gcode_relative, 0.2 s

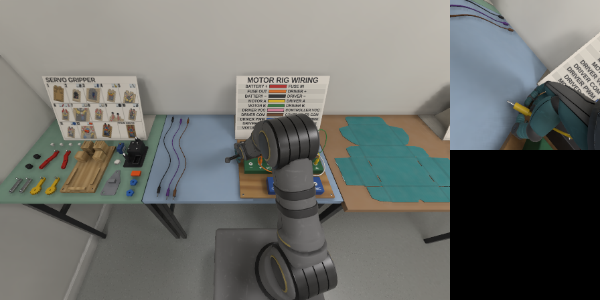R 512 102 9, -1 3 -100, 99 12 0, 12, tips 14 22 90, 15 57 91, 5 37 63. Base. Head 0 52. Camera 15 160 701, 62 0 -79, 0 -100 0

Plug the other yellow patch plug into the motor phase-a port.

G91 G1 X0.0 Y-0.3 Z-0.3 A0.0 B0.0 C0.0 S11.5
